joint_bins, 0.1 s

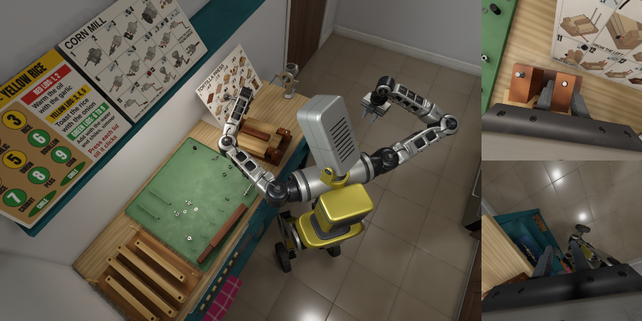R joints 102 81 -76 125 -73 110 -71, 311 -331 217, 0 1 -100, -89 -46 -1, 34. L joints 92 29 -88 65 -109 91 81, 612 249 132, 23 25 -94, 72 -70 -1, 30. Torso joints 399. Base. Camera -322 381 1279, 50 -6 -87, -27 -96 -9

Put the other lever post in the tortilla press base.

128 128 128 128 128 128 128 78 127 129 128 128 128 126 128 45 128 128 128 128
